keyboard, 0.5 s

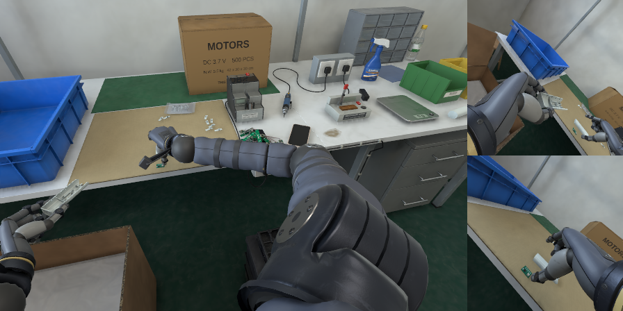R -251 509 629, -31 86 39, -53 -50 68, 56, tips 16 0 125, 15 99 126, 6 44 74, -10 40 66, -22 39 60. L -410 447 351, 30 18 94, 95 0 -30, 17, tips 15 -24 124, 15 -68 125, 6 -45 63, -10 -43 56, -22 -42 51. Camera 578, 0 65 76, 100 0 0

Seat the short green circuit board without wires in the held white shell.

R> z15 index 0 2 -1 L> x15
